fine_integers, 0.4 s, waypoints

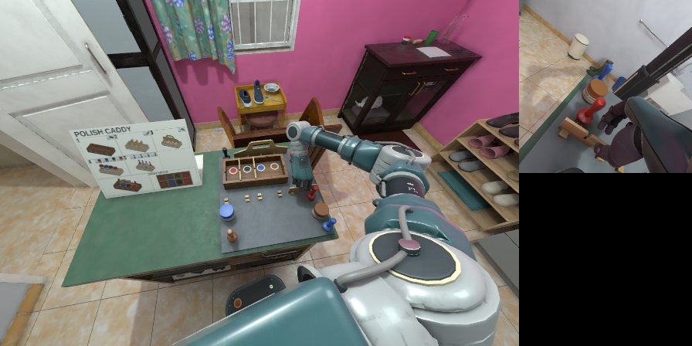R 403 -339 78, -6 1 -100, -97 22 6, 20, tips 15 29 125, 24 63 126, 6 64 125, -10 40 66, -22 39 60. Base. Head -22 55. Camera 120 -33 701, 53 -21 -82, -38 -93 0
40295,-33855,7824,19313,-24257,-728,1953,1470,2928,12490,2388,6346,12552,598,6414,12544,-1012,4025,6589,-2171,3943,5958,0,0,0,-3851,9597

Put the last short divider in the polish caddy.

40316,-33849,5381,19315,-24258,-715,1948,1456,2940,12489,2387,6403,12549,596,6407,12546,-1017,4023,6567,-2162,3953,5934,-1,0,0,-3829,9603
